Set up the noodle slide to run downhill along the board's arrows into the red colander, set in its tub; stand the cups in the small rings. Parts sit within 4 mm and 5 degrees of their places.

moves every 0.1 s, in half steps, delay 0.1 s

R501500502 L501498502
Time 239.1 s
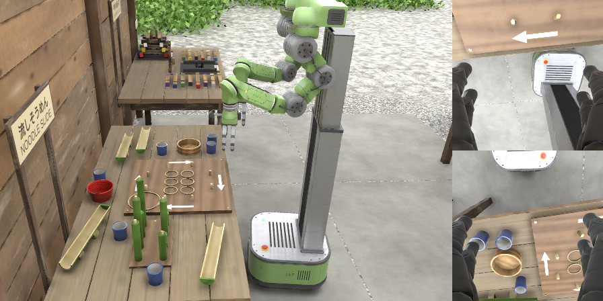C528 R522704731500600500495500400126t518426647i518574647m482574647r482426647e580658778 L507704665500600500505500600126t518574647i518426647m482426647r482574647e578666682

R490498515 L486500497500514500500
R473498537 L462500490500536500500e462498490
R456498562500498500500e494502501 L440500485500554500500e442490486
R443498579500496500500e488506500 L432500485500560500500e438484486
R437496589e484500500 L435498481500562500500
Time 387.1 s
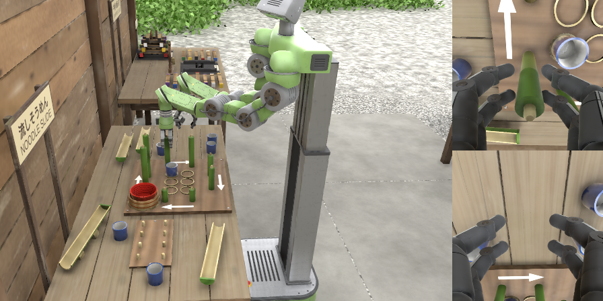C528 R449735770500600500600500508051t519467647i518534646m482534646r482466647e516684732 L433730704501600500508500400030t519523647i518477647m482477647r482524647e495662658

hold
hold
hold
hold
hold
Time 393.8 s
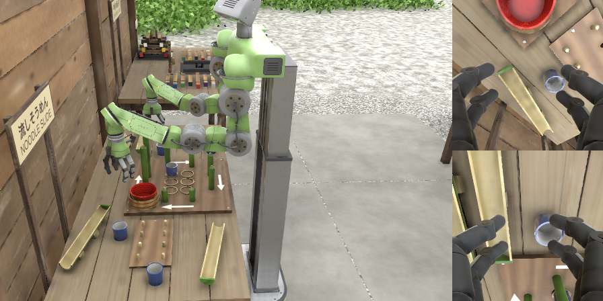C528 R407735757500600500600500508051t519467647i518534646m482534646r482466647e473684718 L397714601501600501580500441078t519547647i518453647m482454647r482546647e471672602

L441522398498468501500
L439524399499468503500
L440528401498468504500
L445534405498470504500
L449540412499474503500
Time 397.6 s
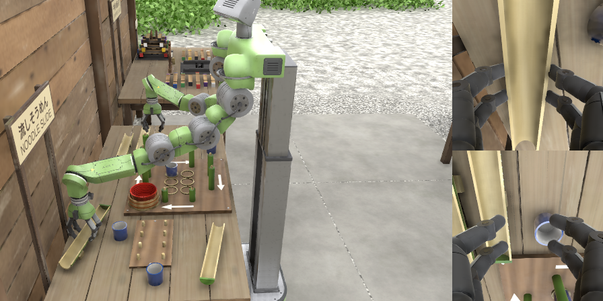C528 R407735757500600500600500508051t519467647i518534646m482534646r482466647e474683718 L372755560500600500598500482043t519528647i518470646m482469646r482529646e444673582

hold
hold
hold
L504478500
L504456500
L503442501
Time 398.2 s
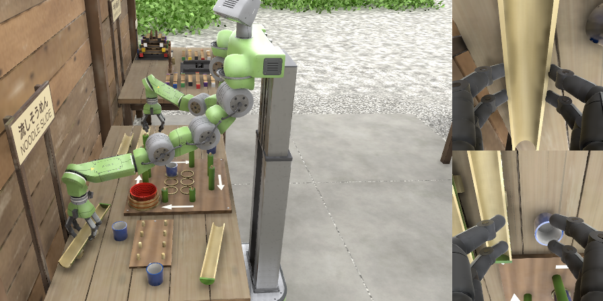C528 R407735756500600500600500508051t519467647i518534646m482534646r482466647e474683718 L372753560500600500598500482043t519528647i518470646m482469646r482529646e444673582

L503442501
L503450501
L503462501
L503478501
hold
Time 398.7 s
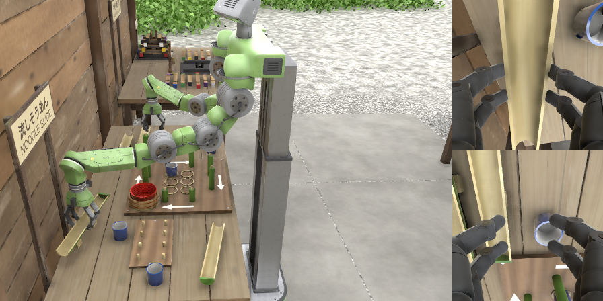C528 R407735757500600500600500508051t519467647i518534646m482534646r482466647e474683718 L372741560500600500598500482043t519528647i518470646m482469646r482529646e446671583

hold
hold
hold
R502490499e498496501 L504490500e500496500
R502476499e497486502 L504476500e500488500
R503468501e497478502 L503466501e499480498
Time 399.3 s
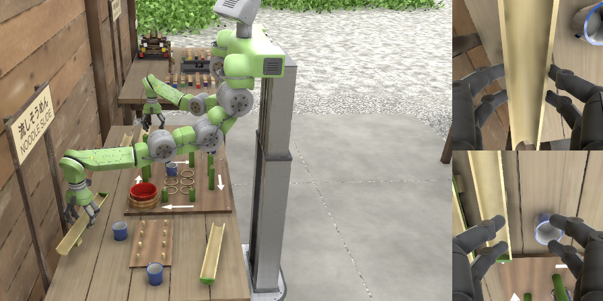C528 R407734756500600500600500508051t519467647i518534646m482534646r482466647e474683718 L372739560500600500598500482043t519528647i518470646m482469646r482529646e446670583

R503472501e497476502 L503470501e497476499
R503476501e498478501 L503476501e497476499
R502478499e498480501 L502478499e497476499
R502480499e498482501 L502478499e497478499
R502482499e498482501 L503480501e499480498
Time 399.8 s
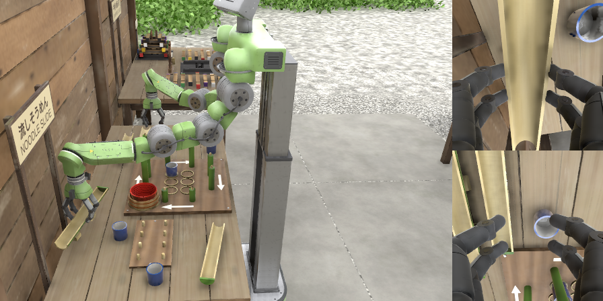C528 R407727756500600500600500508051t519467647i518534646m482534646r482466647e473678718 L372733560500600500598500482043t519528647i518470646m482469646r482529646e446665583

R503480501e498480501 L503478501e499478498
R503478501e498480501 L503478501e497476499
R503478501e498480501 L503476501e497476499
R502478499e498480501 L504478500e499478498
R502478499e498480501 L502476499e499478498
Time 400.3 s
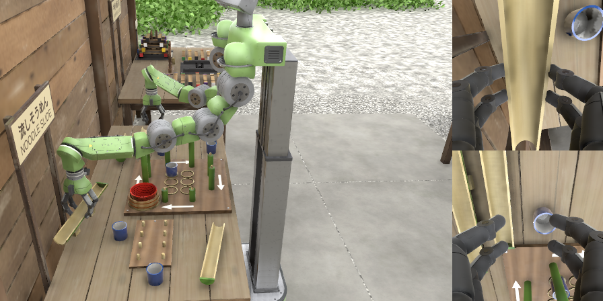C528 R407722757500600500600500508051t519467647i518534646m482534646r482466647e473673718 L372728560500600500598500482043t519528647i518470646m482469646r482529646e446660583

R502480499e498482501 L502480499e497478499
R502482499e498482501 L503480501e497478499
R503480501e498480501 L503480501e499478498
R503478501e498480501 L503476501e497478499
R503478501e498480501 L503476501e497478499
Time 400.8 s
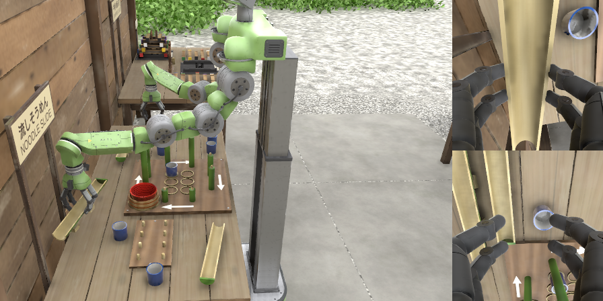C528 R407717757500600500600500508051t519467647i518534646m482534646r482466647e473668718 L372723560500600500598500482043t519528647i518470646m482469646r482529646e446655583

R502480499e498480501 L504478500e499478498
R502480499e498480501 L504480500e497478499
R502478499e498480501 L502478499e497478499
R503480501e498482501 L503478501e497478499
R503480501e498482501 L503478501e497478499
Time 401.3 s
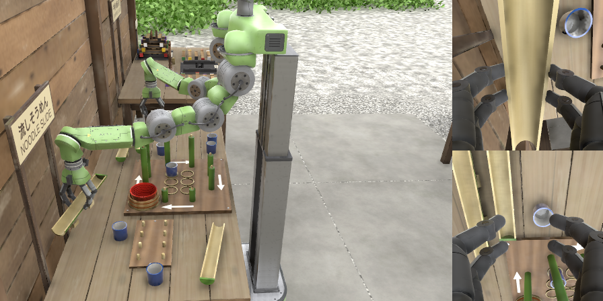C528 R407712756500600500600500508051t519467647i518534646m482534646r482466647e473662718 L372718560500600500598500482043t519528647i518470646m482469646r482529646e446650583

R503480501e498482501 L503480501e497478499
R502480499e498482501 L503480501e497480499
R503482498e498482501 L503480501e497480499
R502482499e498482501 L503480501e497480499
R503486501e498484501 L502484499e497480499
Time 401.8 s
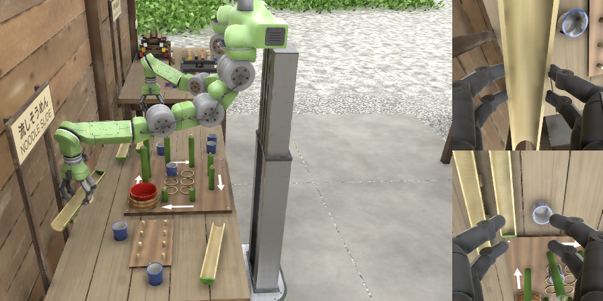C528 R407708756500600500600500508051t519467647i518534646m482534646r482466647e473658718 L372713560500600500598500482043t519528647i518470646m482469646r482529646e446646583

Re498488501 Le497484499
hold
Re498498501 L504498500e499494498
Le497498499
hold
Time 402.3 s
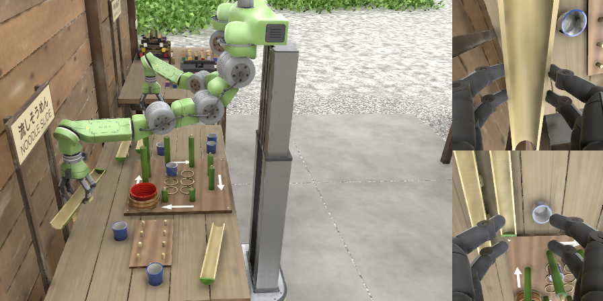C528 R407707757500600500600500508051t519467647i518534646m482534646r482466647e474655718 L372712560500600500598500482043t519528647i518470646m482469646r482529646e446643583

hold
hold
B496500500
B486500500
B472500500
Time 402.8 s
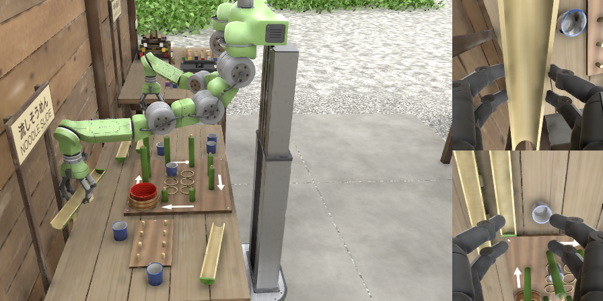C528 R408707757500600500600500508051t519467647i518534646m482534646r482466647e474655718 L372712560500600500598499482043t519528647i518470646m482469646r482529646e446643583

B459500500
B447500500
B439500500
B435500500
B435499501
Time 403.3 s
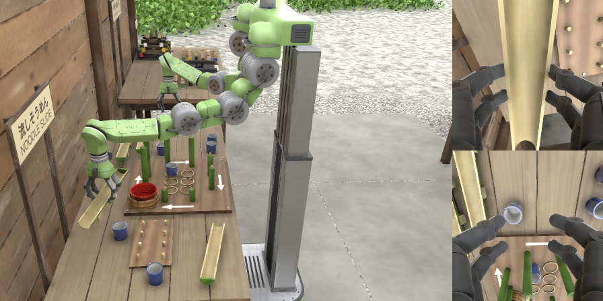C528 R430706758500600500600500508051t519467647i518534646m482534646r482466647e496656720 L394712562500600500598500482043t519528647i518470646m482469646r482529646e469644585

B438499501
B444500500
B454500500
B466500500
B480500500
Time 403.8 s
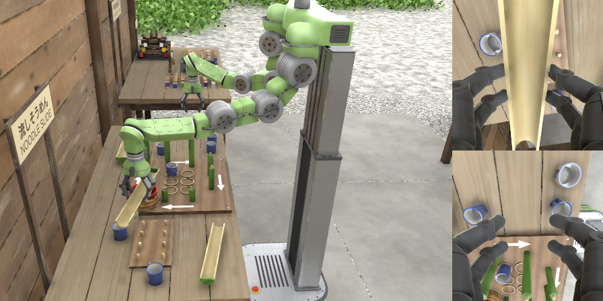C528 R462706761500600500600500508051t519467647i518534646m482534646r482466647e525655723 L426712564500600500598500482043t519528647i518470646m482469646r482529646e497643587

hold
hold
hold
hold
hold
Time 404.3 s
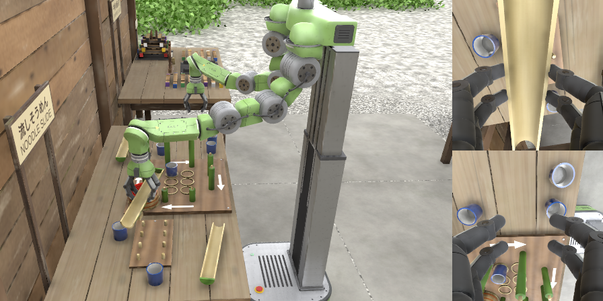C528 R463707761500600500600500508051t519467647i518534646m482534646r482466647e530656723 L428713565501600500598499482043t519528647i518470646m482469646r482529646e502643587

hold
hold
hold
hold
hold
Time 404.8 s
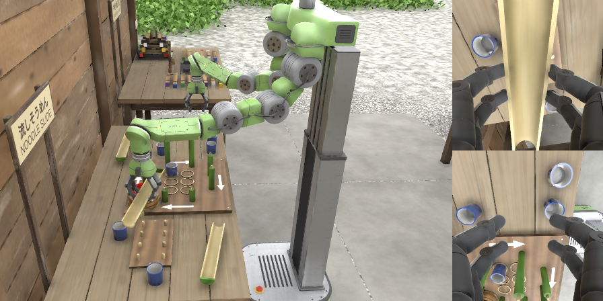C528 R465706761500600500600500508051t519467647i518534646m482534646r482466647e531656723 L430712565500600500598500482043t519528647i518470646m482469646r482529646e503643587

L512500528500516500500
L527500556500532500500
L541502583500546500500
L544500597500556500500
L548504607500562500500
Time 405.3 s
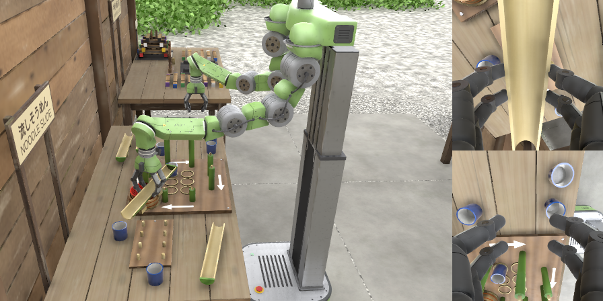C528 R464706761500600500600500508051t519467647i518534646m482534646r482466647e531655723 L434713577500600499591500459043t519528647i518470646m482469646r482529646e508648593

L546506610502562499500
L546508610502562499500
L545510609501564497500
L547512609501564497500
L547514609502562499500
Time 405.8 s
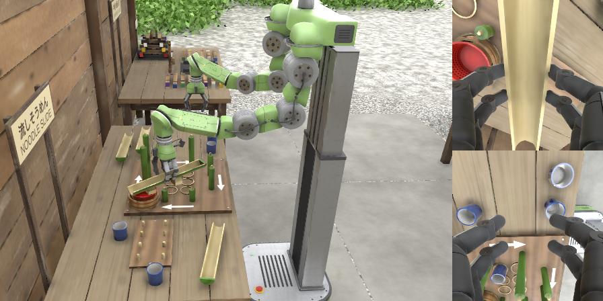C528 R464707761500600500600500508051t519467647i518534646m482534646r482466647e530655723 L444714602500600499560499420043t519528647i518470646m482469646r482529646e522657605

L545522601502560499500
L540528590502554499500
Re498498501 L532538572502542499500e518528522
L522544552502530499500
L514548527502516499500
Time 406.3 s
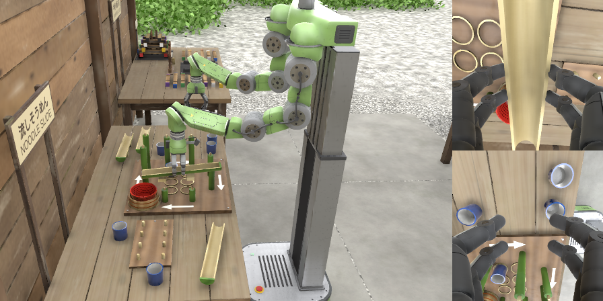C528 R464707762500600500600500508051t519467647i518534646m482534646r482466647e530655723 L455722628500600499513499401043t519528647i518470646m482469646r482529646e530663614

L507542508
L503526498
hold
L502498499
hold
L502498499500502500500
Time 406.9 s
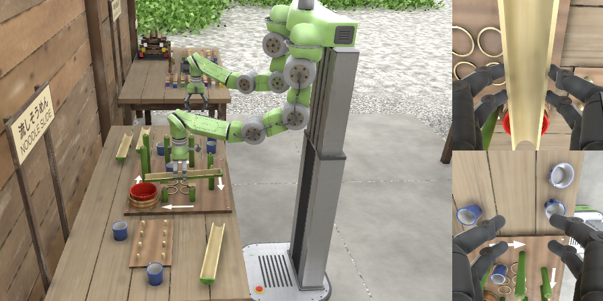C528 R464706761500600500600500508051t519467647i518534646m482534646r482466647e530655723 L456729630500600500508500400043t519528647i518470646m482469646r482529646e531667615

hold
L502502496
L502512496
L502518496499500498500
L503518498
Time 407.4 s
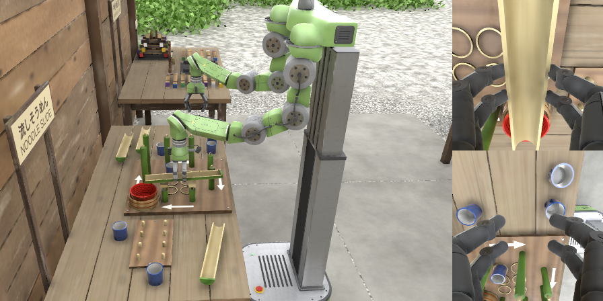C528 R464707761500600500600500508051t519467647i518534646m482534646r482466647e530655723 L456731630500600500507500400043t519528647i518470646m482469646r482529646e531667615

L503516498
L502514499
L502512499
L502510499
L502506499
